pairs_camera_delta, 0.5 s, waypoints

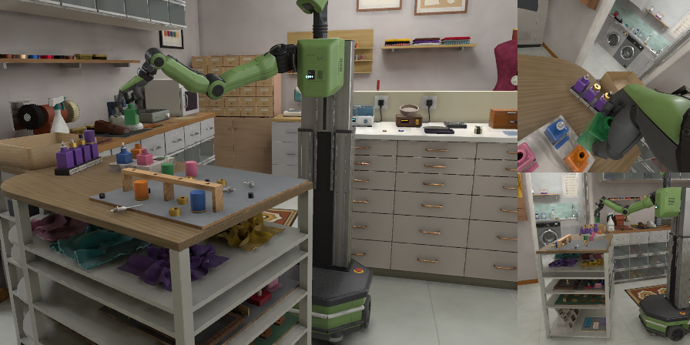R -490 -235 1690, 2 97 23, -100 2 -1, 39, tips 14 20 124, 24 74 125, 7 73 125, -10 43 56. Base. Camera 1260, -2 -97 -24

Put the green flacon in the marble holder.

position x=-2 y=-1 z=+3 rotation rx=-0.1 ry=+0.0 rz=+0.0 grip=-15 thumb thumb_x=+2 thumb_y=+19 thumb_z=-4 index index_x=-1 index_y=-10 index_z=-2 middle middle_x=-1 middle_y=-9 middle_z=-2 ring ring_x=+0 ring_y=-1 ring_z=+1 | base forward=+0 left=+0 turn_left=+4.7
